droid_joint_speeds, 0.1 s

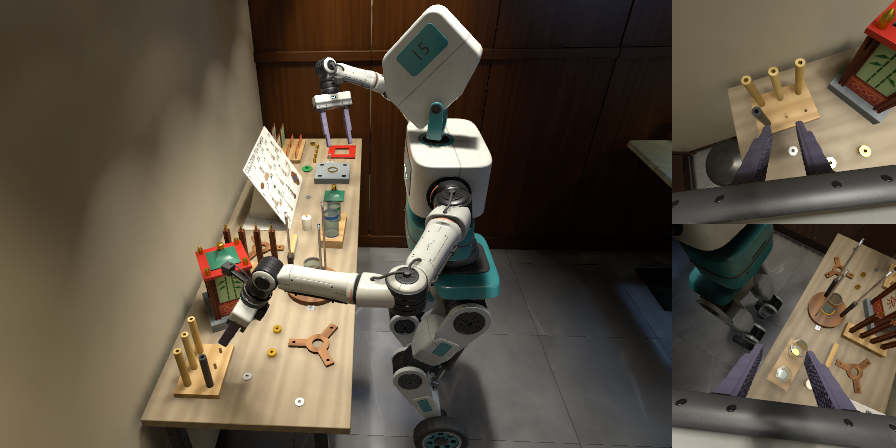R joints 119 70 -93 99 -45 104 -69, 359 -279 368, -17 47 -87, 94 35 0, 66. L joints 82 67 -82 81 -95 58 3, 614 439 172, 51 -10 -86, -20 -98 0, 38. Torso joints 340. Base. Camera 278 1254 1060, 6 -83 -56, -100 -5 -3

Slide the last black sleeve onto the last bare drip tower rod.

[0.00, 0.00, 0.00, 0.00, 0.00, 0.00, 0.00, 0.49, 0.05, -0.31, -0.01, -0.57, -0.18, 0.09, 0.30, 0.71, 0.000, 0.000, 0.000, 0.00]
